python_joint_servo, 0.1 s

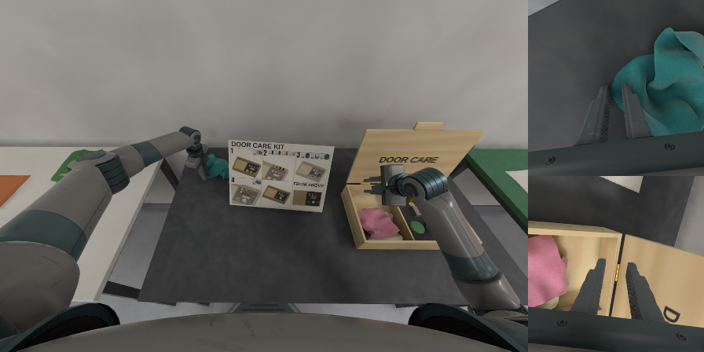R joints 2 42 -1 125 34 -86 114, 552 -409 166, 56 0 -83, 83 0 56, 30. L joints 64 29 -86 54 76 -69 -77, 721 298 14, 1 0 -100, 97 -26 1, 18. Torso joints 852. Base. Head 0 52. Camera 130 -1 770, 61 0 -79, 0 -100 0
right.servo_j([0.040, 0.732, -0.023, 2.187, 0.589, -1.492, 1.984])
right.gripper.move(0.030)
left.servo_j([1.115, 0.498, -1.498, 0.947, 1.320, -1.209, -1.349])
left.gripper.move(0.018)
torso.move(0.852)
base.move(0.000, 0.000, 0.000)
head.move(0.000, 0.906)

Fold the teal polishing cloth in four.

right.servo_j([0.041, 0.732, -0.024, 2.187, 0.589, -1.494, 1.985])
left.servo_j([1.112, 0.491, -1.500, 0.930, 1.324, -1.214, -1.359])
left.gripper.move(0.016)
